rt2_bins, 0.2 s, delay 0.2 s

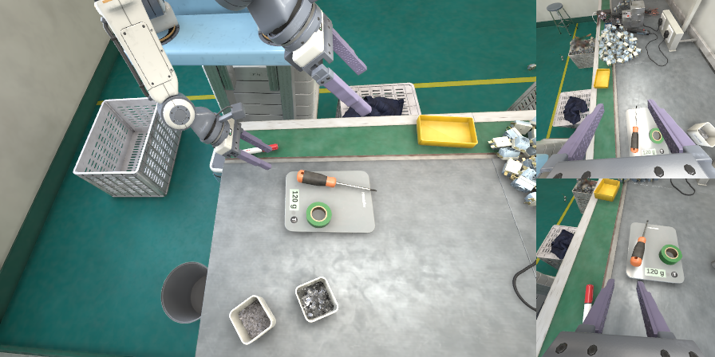R 612 177 98, -7 63 -77, 99 12 1, 40. L 607 364 334, -4 66 -75, 100 7 1, 80. Camera 946 307 669, -42 -18 -89, -15 98 -13

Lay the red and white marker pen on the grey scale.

0 110 111 115 127 128 137 128 128 128 128 128 128 128 1
